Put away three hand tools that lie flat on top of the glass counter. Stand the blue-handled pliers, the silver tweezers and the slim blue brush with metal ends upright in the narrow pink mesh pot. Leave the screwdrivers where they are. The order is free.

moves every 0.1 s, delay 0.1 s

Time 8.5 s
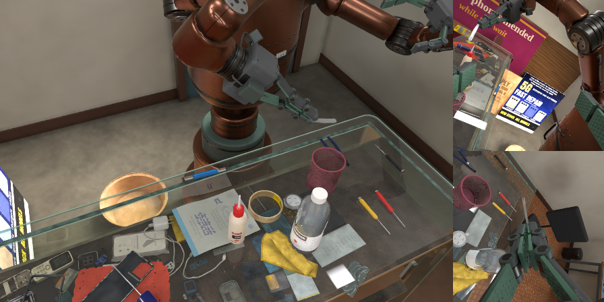C546 R546624395580560500559420490002e530580472 L610613466407507465464468588138e663668553

R522499517485482506500
R522501516485482506500
R521502515485482506500
R520504515485482505500e512503515
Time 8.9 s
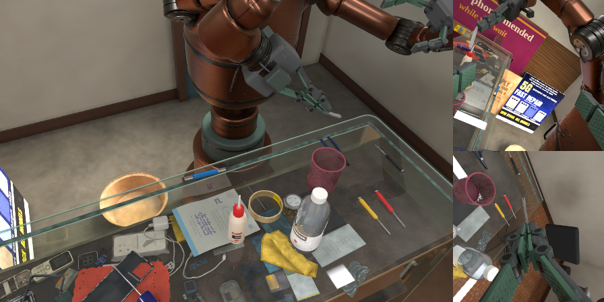C546 R554624400575566505564425517002e536582477 L610613466407507465464468588138e663668553

R519505515485482505500e509497517
R519506515485482505500e509497517
R518507514484482506500e511502516
R517509513484482506500
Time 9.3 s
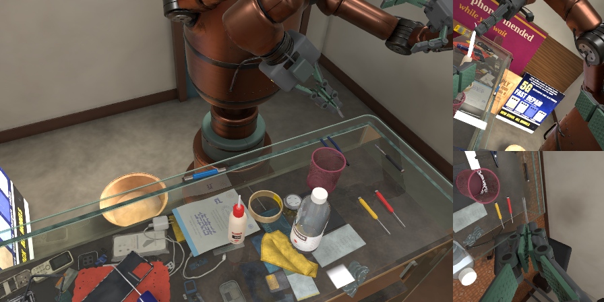C546 R560626405569572509562435543002e539583482 L610613466407507465464468588138e663668553

R517510512484482506500
R515511511485482506500e513509515
R514512511485482506500e510503517
R513514510485482506500e510504517
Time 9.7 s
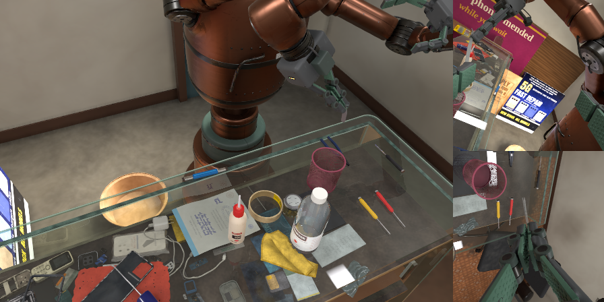C546 R566630409562578509554449567002e544586487 L610613466407507465464468588138e663668553

R512515509484483506500e512508517
R511517508484483506500e514514516
R510518507485483506500e514516516
R508520507485482506500e513516515
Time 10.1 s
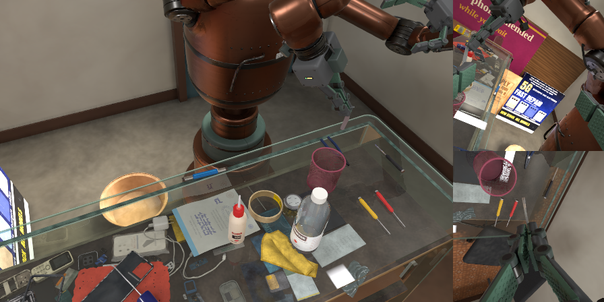C546 R570635412555583506542467585002e548588493 L610613466407507465464468588138e663668553

R507521506485482506500e513517516
R505522505485482506500e510511515
R504523503485482506500e509510516
R502522502486484506500e508509515
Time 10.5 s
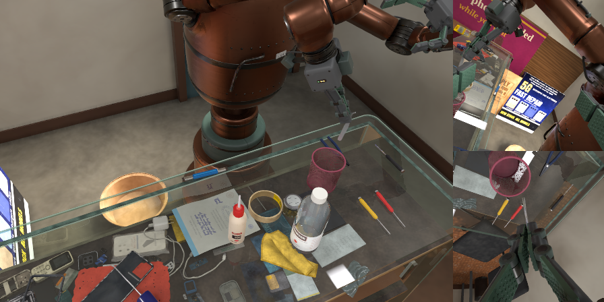C546 R573642414548588502524485596002e552593498 L610613466407507465464468588138e663668553

R501520501487486505500e508511513
R500513501492491503500
R500507501496495502500
hold
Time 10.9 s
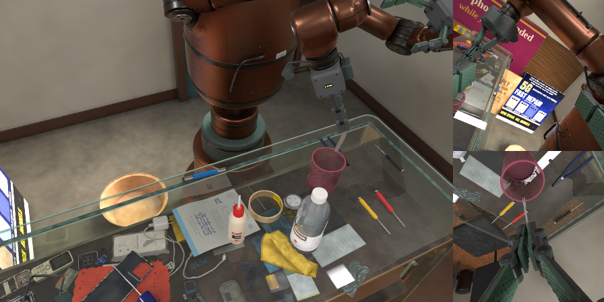C546 R573648414544590497510499600002e555597502 L610613466407507465464468588138e663668553

R499500500
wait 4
R499499500
hold
hold
R500513501
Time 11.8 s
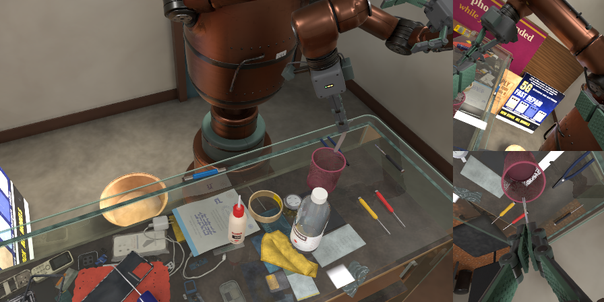C546 R573649414543590497509499600002e555597502 L610613466407507465464468588138e663668553

R501527501e503506504
R501544501499500499500e503506503
R501550500e502504502
R500551500e502506500
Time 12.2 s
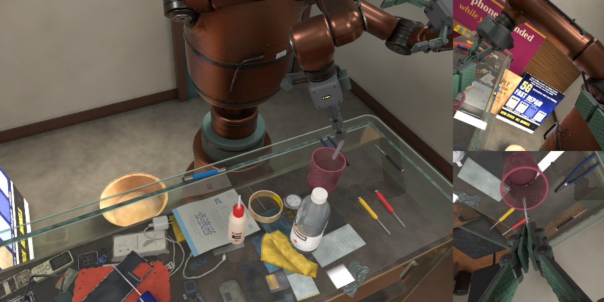C546 R574658414544590496509500600002e555598503 L610613466407507465464468588138e663668553

R500549501e502508498
R500543500e501507496
R500536501e501507496
R499527500e501506497
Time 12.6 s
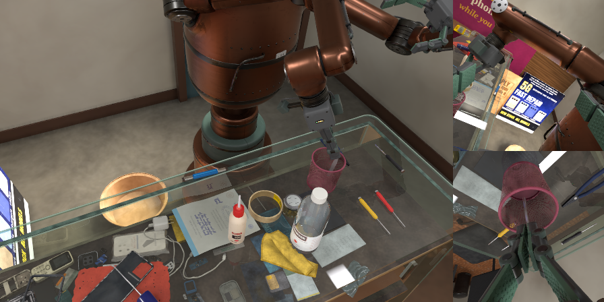C546 R574674414544590496509500600002e556601502 L610613466407507465464468588138e663668553

R499519500e501505498
R499511501
R500505500
hold
